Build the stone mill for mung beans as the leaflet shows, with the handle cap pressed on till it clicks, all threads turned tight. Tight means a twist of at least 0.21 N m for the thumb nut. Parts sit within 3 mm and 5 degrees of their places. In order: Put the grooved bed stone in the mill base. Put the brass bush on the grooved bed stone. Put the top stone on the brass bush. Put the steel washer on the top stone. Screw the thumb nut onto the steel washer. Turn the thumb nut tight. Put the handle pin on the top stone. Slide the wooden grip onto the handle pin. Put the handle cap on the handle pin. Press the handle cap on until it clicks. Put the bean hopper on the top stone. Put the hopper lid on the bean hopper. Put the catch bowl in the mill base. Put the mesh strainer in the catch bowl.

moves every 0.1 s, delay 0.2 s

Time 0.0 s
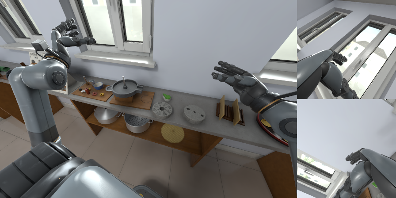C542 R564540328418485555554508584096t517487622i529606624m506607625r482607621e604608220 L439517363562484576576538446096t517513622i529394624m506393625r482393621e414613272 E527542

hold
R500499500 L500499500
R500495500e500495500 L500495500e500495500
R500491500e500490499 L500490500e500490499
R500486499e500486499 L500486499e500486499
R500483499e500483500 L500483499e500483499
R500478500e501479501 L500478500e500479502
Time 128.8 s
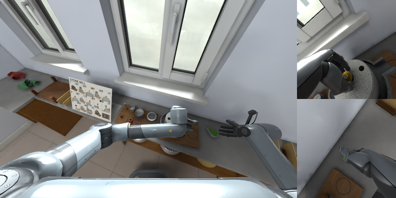C550 R616651318435558550567574501009t571587586i530609619m506616626r482610620e611595204 L550649330503600499474499403029t517477623i525432625m506432625r487460567e454605285 E500550

Lt500499500i500501500m500503499
Lt501482495i499508497m500511496r500500499
Lt503468489i499514495m500517494r500500497
Lt503466487i499516494m500517493
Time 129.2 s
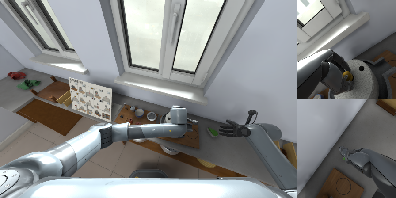C550 R616651318435558550567574501009t571587586i530609619m506616626r482610620e611595204 L550649330503600499474499403026t517477624i525435625m506433625r487460567e454605285 E500550

Lm500518493r500500497
Lr500500497
Lr500500497
Lr500500497
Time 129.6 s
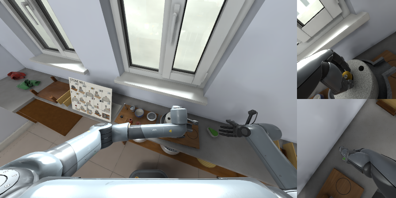C550 R616651318435558550567574501009t571587586i530609619m506616626r482610620e611595204 L550649330503600499474499403022t517474623i525437624m506434625r487460563e454605285 E500550

L499499500500501500500
L499499500500505500500t503469488m500518492r500499497
L499500500500508500500
L499499500500510500500t503465485i499517494m500520491
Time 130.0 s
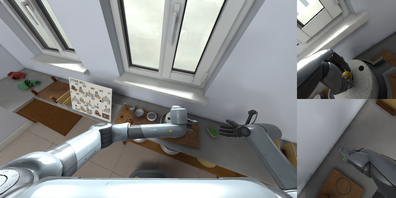C550 R616651318435558550567574501009t571587586i530609619m506616626r482610620e610595204 L550649330503600499473500404022t517474623i525437624m506434625r487460560e454605285 E500550

L499499500500510500500t504461482i498519492m500522489r500499499
L500499501500510500500t505457479i498521491m500524488
L499499501500510499500r500499499
L499499501500511499500r500499499
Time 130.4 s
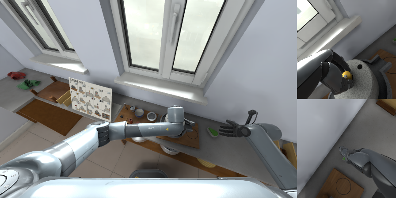C550 R616651318435558550567574501009t571587586i530609619m506616626r482610620e611595204 L550649330502600498459500409021t517473623i525437624m506434625r487458557e451604287 E500550

L499499501500511500500
L499499501500510500500
L499499502500510500500
L499499502500510500500
